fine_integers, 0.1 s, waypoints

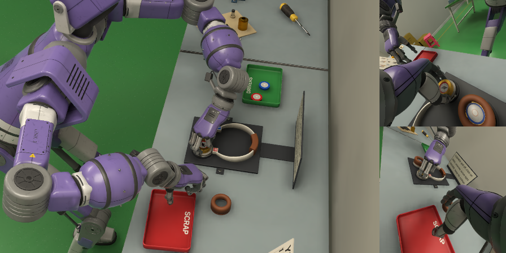R 429 -244 82, 0 0 -100, 71 71 0, 71, tips 15 4 124, 24 90 125, 6 90 126, -10 40 66. L 449 -25 39, 0 1 -100, 47 88 1, 39, tips 15 -20 124, 24 -74 125, 6 -74 125, -10 -43 56. Base. Camera 556 -1113 1274, -9 68 -73, 99 17 3
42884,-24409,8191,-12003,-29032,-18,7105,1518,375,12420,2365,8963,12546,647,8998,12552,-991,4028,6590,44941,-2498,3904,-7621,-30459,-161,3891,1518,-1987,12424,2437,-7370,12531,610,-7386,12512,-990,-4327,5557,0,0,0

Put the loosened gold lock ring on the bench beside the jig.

42902,-24406,8194,-11998,-29002,15,7126,1534,275,12368,2408,9035,12543,646,9068,12548,-988,4033,6514,45064,-2523,3887,-3419,-31218,-118,2250,1600,-4532,11730,2190,-5900,12231,662,-6339,12193,-986,-4244,5628,-17,-9,-8
